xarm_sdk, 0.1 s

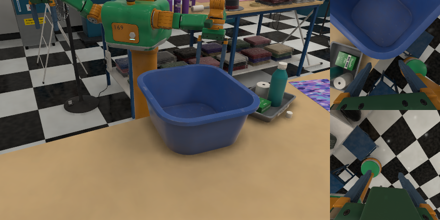R 346 -251 239, 0 0 -100, 0 -100 0, 80. L 296 428 138, 26 0 -97, -5 -100 -1, 80. Camera 1315 581 553, -81 -26 -52, -31 95 1
right.set_servo_cartesian([346.2, -251.4, 238.5, 180.0, 0.1, 0.0])
right.set_gripper_position(850)
left.set_servo_cartesian([296.3, 428.5, 138.4, -179.4, -15.2, -2.9])
left.set_gripper_position(850)

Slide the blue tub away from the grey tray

right.set_servo_cartesian([346.1, -251.3, 238.6, 179.9, 0.2, 0.0])
left.set_servo_cartesian([305.0, 427.7, 138.9, -179.4, -15.2, -2.9])
